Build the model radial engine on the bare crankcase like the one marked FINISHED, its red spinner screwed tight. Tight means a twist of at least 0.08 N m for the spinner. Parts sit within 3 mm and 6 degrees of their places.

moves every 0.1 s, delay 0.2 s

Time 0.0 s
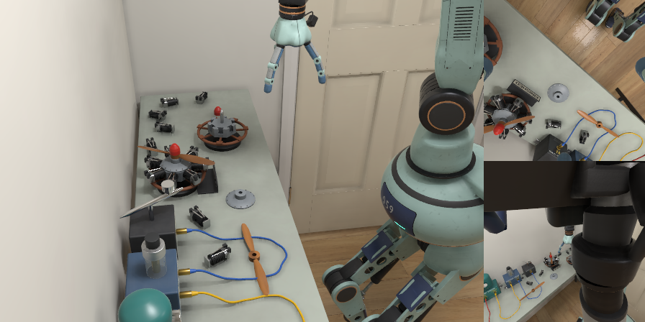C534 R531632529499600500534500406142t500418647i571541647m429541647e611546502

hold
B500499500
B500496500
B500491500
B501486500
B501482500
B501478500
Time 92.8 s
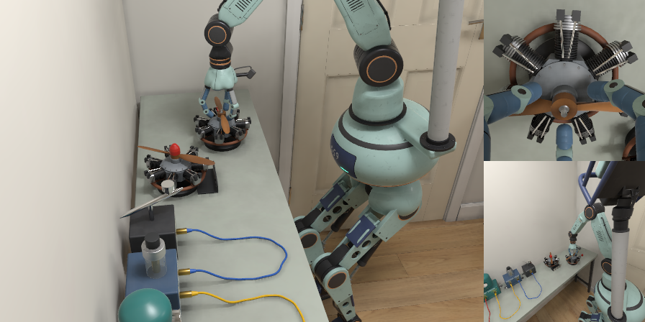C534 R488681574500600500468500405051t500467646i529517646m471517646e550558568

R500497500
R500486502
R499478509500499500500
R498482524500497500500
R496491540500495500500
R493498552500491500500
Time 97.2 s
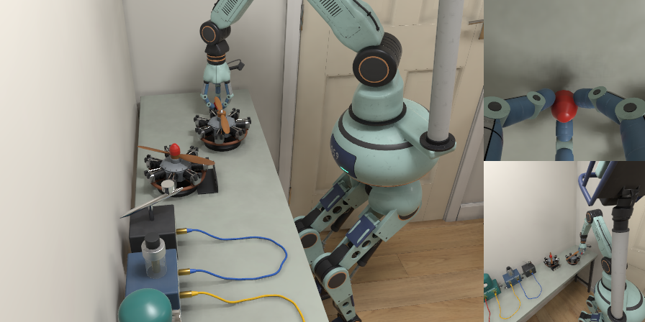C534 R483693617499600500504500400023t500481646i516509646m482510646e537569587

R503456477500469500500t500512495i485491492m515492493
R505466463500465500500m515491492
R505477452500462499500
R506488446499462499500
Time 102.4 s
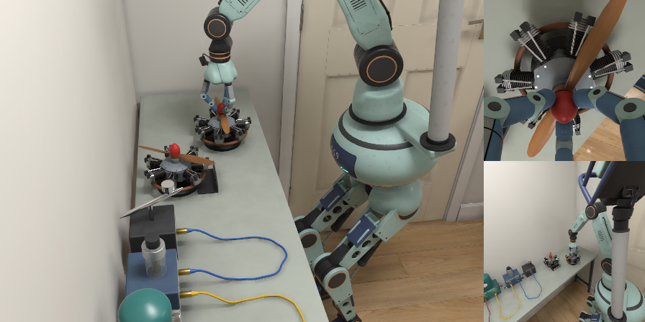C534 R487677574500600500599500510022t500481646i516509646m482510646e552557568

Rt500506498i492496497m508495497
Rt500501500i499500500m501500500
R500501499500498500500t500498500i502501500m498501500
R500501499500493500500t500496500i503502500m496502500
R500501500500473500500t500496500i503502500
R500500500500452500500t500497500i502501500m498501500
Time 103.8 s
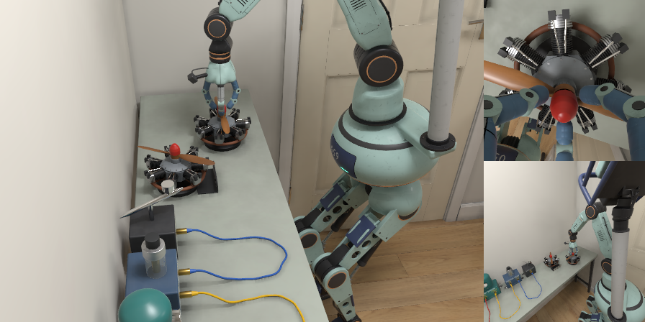C534 R487677574500600500475500597036t500474646i522513646m478513646e552557568

R500500500499440500500
R500500500499441500500
R500500500500440500500
R500500500500440500500
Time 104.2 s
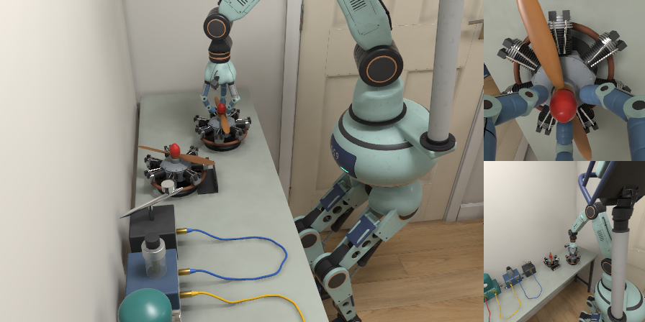C534 R487677574500600499409500542036t500474646i523513646m478513646e552557568

R500500500500440500500
R500500500500440500500
R500500500500441500500
R500500500500441500500
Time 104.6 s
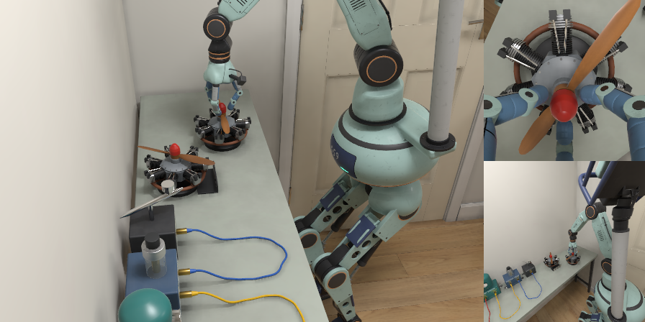C534 R487677574500600500411500455036t500474646i523513646m478513646e552557568

R500500500500441500500
R500500500500440500500
R500500500500441500500
R500500500500441500500
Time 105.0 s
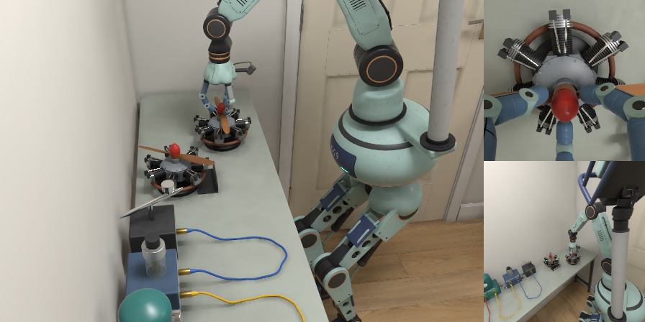C534 R487677574500600500479500402036t500474646i523513646m478513646e552557568

R500500500500440500500
R500500500500441500500
R500500500499441500500
R500500500499445500500
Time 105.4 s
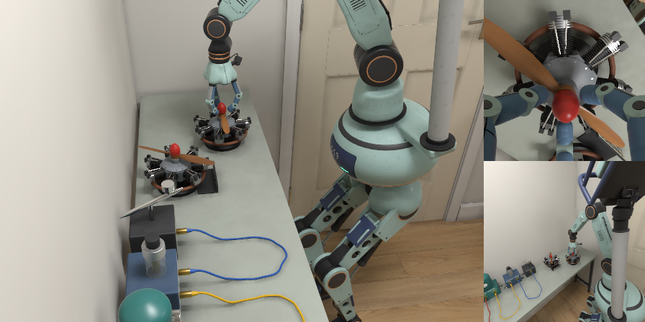C534 R487677574500600501563500422036t500474646i523513646m478513646e552557568

R500500500500465500500
R500500500500487500500
R500500500500498500500
hold
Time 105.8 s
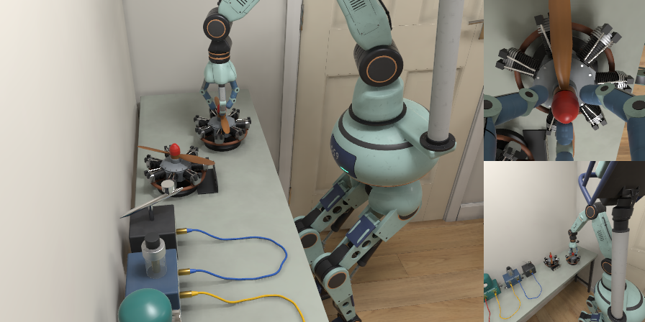C534 R487677574500600500593500464036t500474646i523513646m478513646e552557568

Rt500505500i496498500m504497500
Rt500509500m508495500
R501500500500501500500t500504500i496498500m503498500
R501500500500502500500t500504500i496498500m504498500
R500500500500507500500t500499500i496498500m499501500
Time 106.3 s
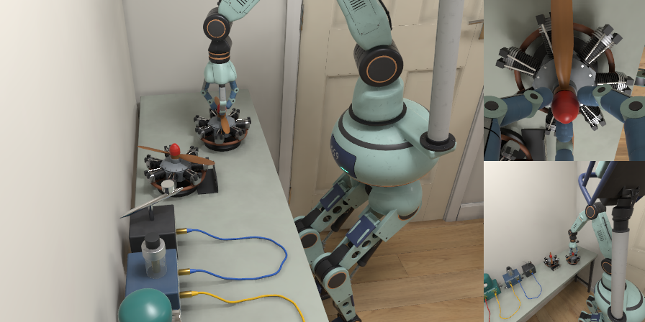C534 R487677574500600500593500464026t500480646i519511646m482510647e552557568

R500500500500527500500t500502499i498499499m503499499
R500500500501548500500t500505498i494497497m507496497
R500500500501557500500t500509496i490495494m511493494
R500499500500559500500t500510496i487493493m514491493
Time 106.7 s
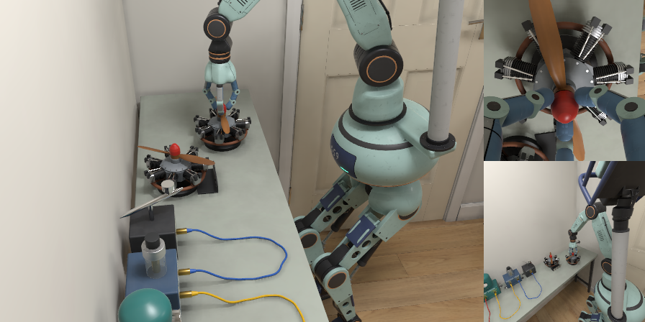C534 R487677574500600500572500431024t500481646i518510646m483511646e552557568

R500499500500559500500t500511495i486493492m514491492
R500499500500559500500t500511495i485493492m515491492
R500498500500560500500
R499498500500560500500
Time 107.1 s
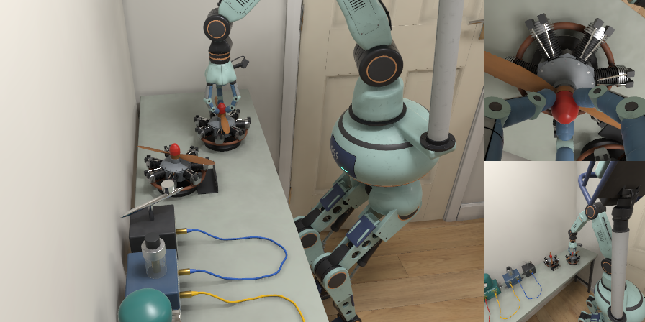C534 R487678574500600500493500400021t500482646i517509645m484510646e552557568

R499498500500560500500
R499498500500561500500
R499498500500559500500
R499498500500560500500
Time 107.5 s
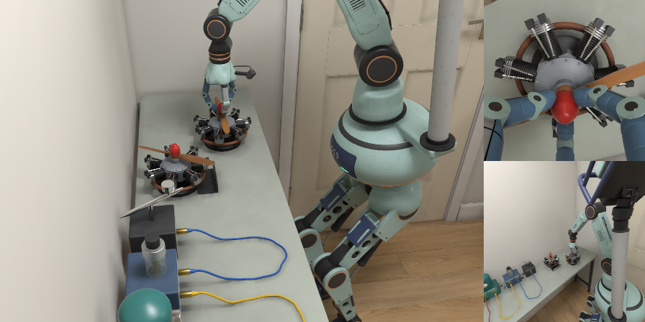C534 R487678574500600500418500443021t500482646i517508645m485510646e552557568

R499498500500560500500
R499498500500559500500
R499498500501559500500
R500498500501559500500
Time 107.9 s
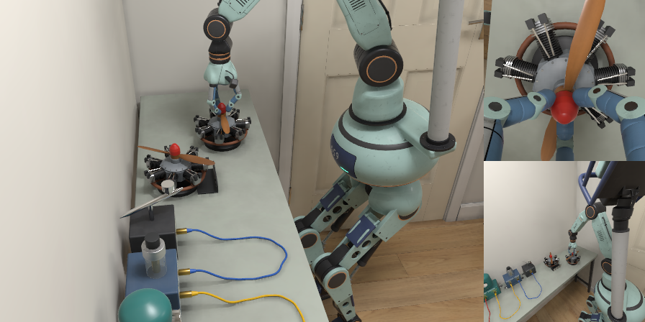C534 R487678574500600499404500528021t500482646i517508645m484510646e552557568

R500498500500559500500
R500498501500559500500
R500497501500559500500i485495493m514491492
R500497500501560500500
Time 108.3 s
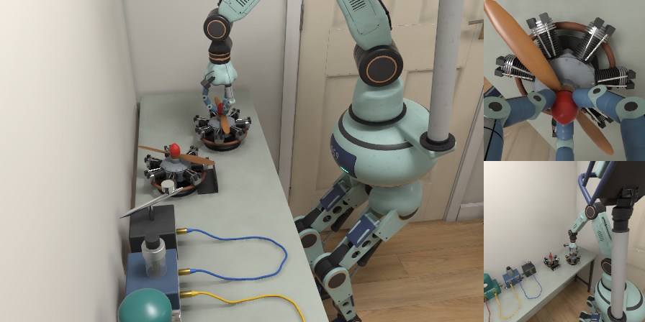C534 R487678574500600499461501592021t500482646i517508645m484510646e552557568

R500498500501560500500
R500498500501559500500
R500497500500559500500
R500497500500559500500
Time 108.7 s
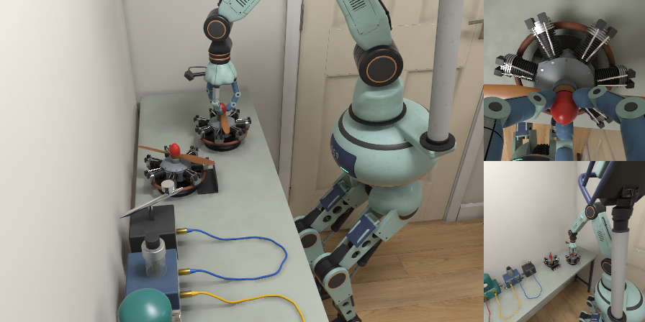C534 R487678574500600500547500588021t500482646i516509645m484510646e552557568

R500497500501561500500
R500497500501556500500
R500498500500535500500
R500497500500512500500
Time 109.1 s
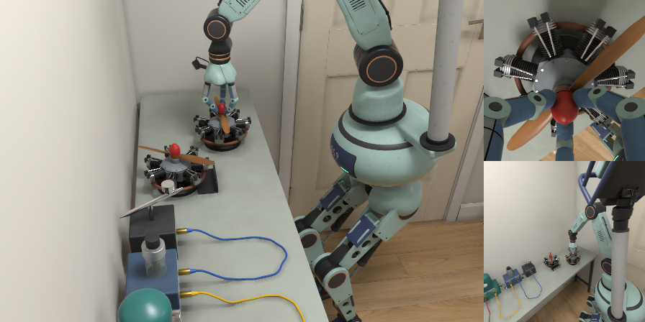C534 R487678574500600500598500521021t500482646i516509646m484510646e552557568

hold
Rt500509496i487495494m513491493
Rt500508496i490495495m510493494
Rt500503499i496498499m504498499
R501497500500499500500t500499500i501500500m499500500
R501497500500498500500t500497500i503501500m498501500
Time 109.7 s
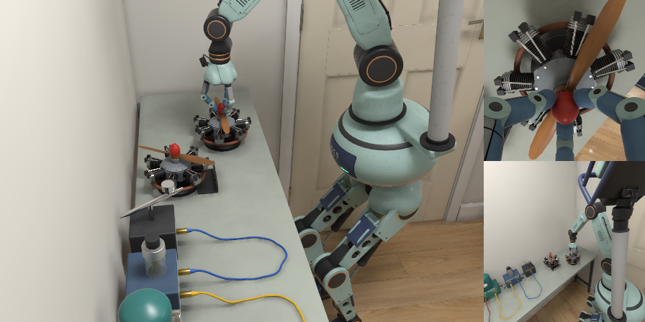C534 R487678574500600500599500510021t500482646i517509646m484510646e552557568

R500497500500494500500t500495499i504502499m496502499
R500498500500474500500t500494500i505503500m495502500
R501500500500453500500i503503500m496502500
R501501500500443500500
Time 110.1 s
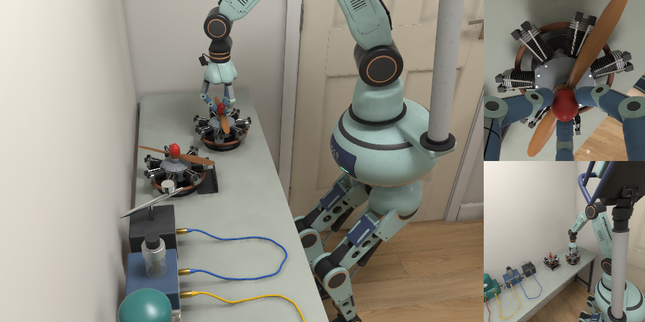C534 R487677574499600500598500519030t500477646i520511646m480512646e553557568

R500500500500440500500
R500500500499439500500
R500500500499441500500
R500500500500441500500
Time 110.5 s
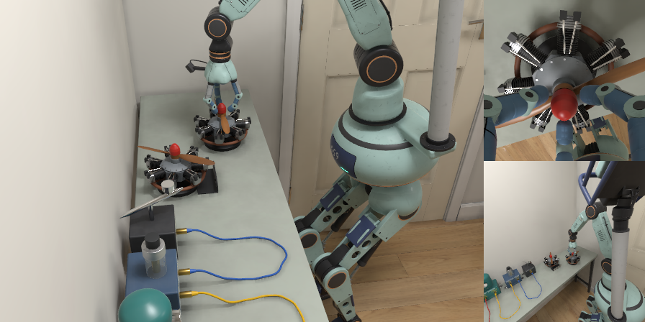C534 R487677574499600500550500586036t500474646i522513646m477513646e553557568

R500500500500440500500
R500500500500441500500
R500500501500441500500
R500500500500441500500
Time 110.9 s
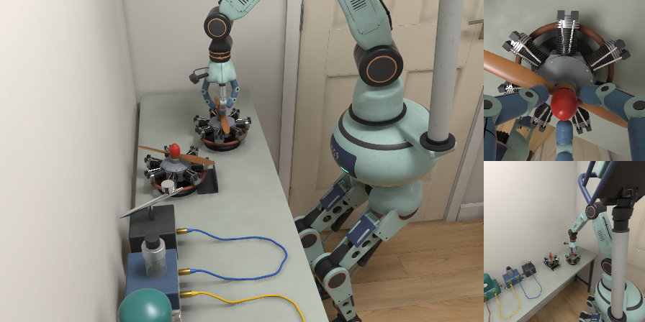C534 R487677574500600500465500594037t500474646i522513646m477514646e553557568

R500500500499440500500
R500500500499441500500
R500500500500440500500
R500500500500440500500
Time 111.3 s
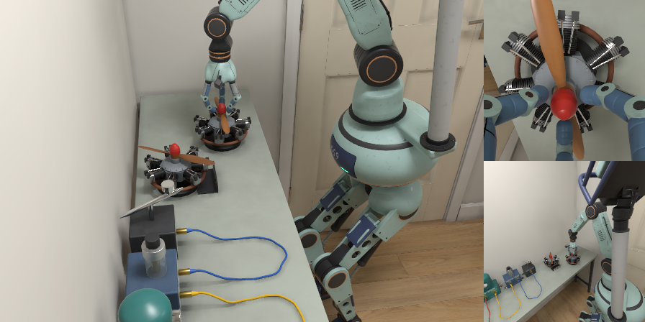C534 R487677574500600499405500532037t500474646i522513646m477514646e552557568

R500500500500441500500
R500500500500441500500
R500500500500441500500
R500500500500440500500
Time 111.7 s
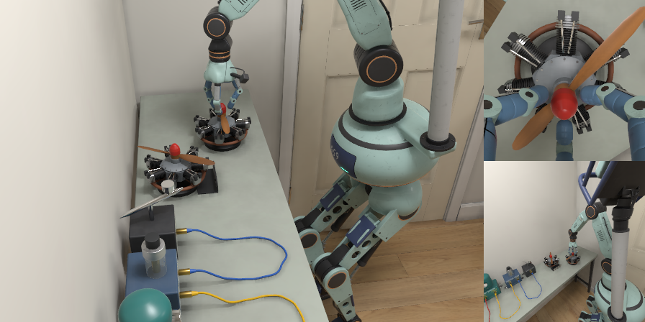C534 R487677574500600500416500446037t500474646i522513646m477514646e552557568

R500500500500440500500
R500500500500441500500
R500500500500440500500
R500500500500440500500
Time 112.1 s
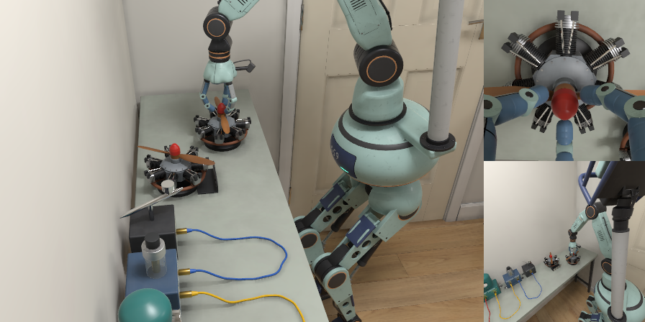C534 R487677574500600500489500401037t500474646i522513646m477514646e552557568

R500500500500441500500
R500500500500441500500
R500500500499444500500
R500500500499465500500
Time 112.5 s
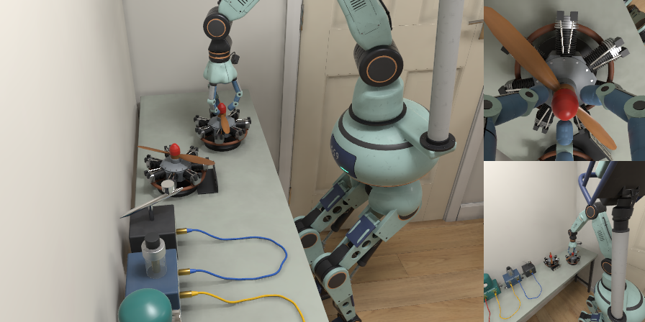C534 R487677574500600501570500429037t500474646i522513646m477514646e552557568

R500500500500488500500
hold
hold
R500500500500501500500t500509500i492495500m508495500
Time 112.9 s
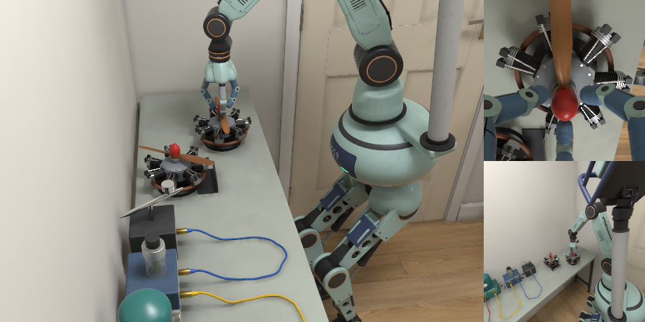C534 R487677574500600500593500465037t500474646i522513646m477514646e552557568

R500501500500502500500t500503499i497498499m504497498
R500501499500503500500t500503500i498498500m503498500
R500501499500507500500t500504500i497498500m501499500
R500501500500526500500t500503501i497499501m498501501
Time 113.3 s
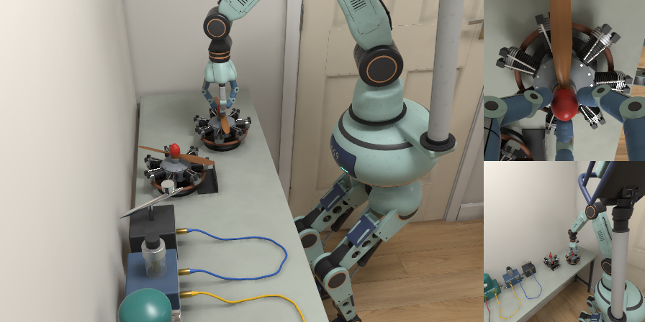C534 R487677574500600500593500463027t500479646i518511646m481511646e552557568

R500501500500547500500t500499500i499500500m501500500
R500501500500558500500t500504497i493497496m507496497
R500500500501560500500t500509495i487493493m513492494
R500500500501560500500t500512495i484492492m515491492
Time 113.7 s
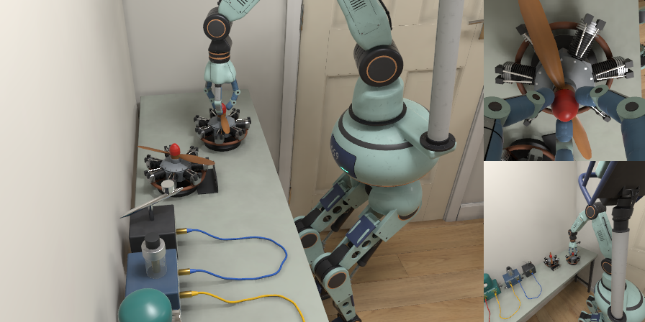C534 R487677574500600500565500424026t500479647i519510647m481511646e552557568

R500499500500560500500
R500499500500559500500
R499499500501559500500
R499499499501559500500
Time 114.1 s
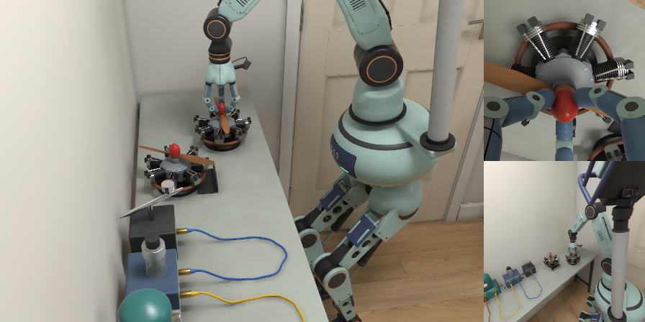C534 R487677574500600500481500402022t500481646i517509646m484510645e552557568

R500499499500559500500m513492493
R500499500500560500500
R500499500500559500500
R500499500500559500500
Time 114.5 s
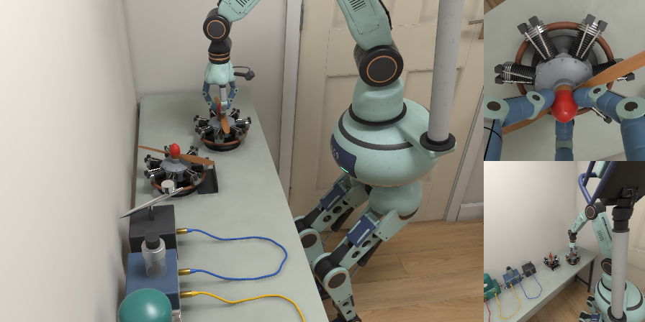C534 R487677574501600500412501453022t500481646i517509646m483509645e552557568

R500499500500560500500
R499499500501560500500
R500499500501559500500
R500499500500560500500
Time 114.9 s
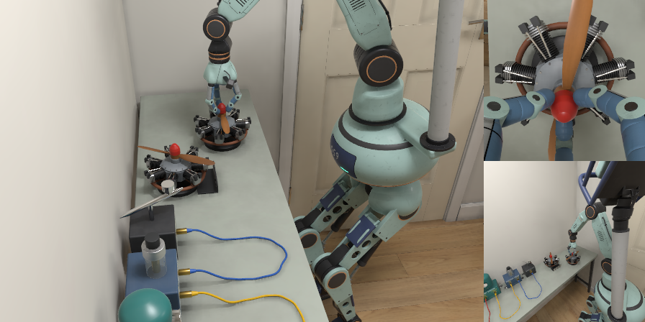C534 R487678574501600500408501539022t500481646i517509646m483509645e552557568

R500499500500560500500
R500499500501559500500
R500499500501559500500
R500499500500559500500
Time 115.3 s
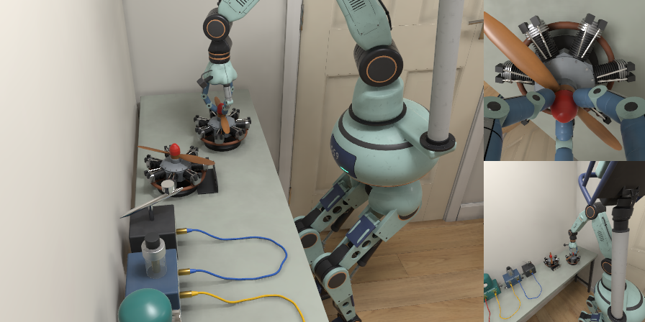C534 R487678574501600499472501596022t500481646i517509646m483509646e552557568

R500499500500559500500
R500499500501559500500
R500499500501559500500
R500499500501560500500
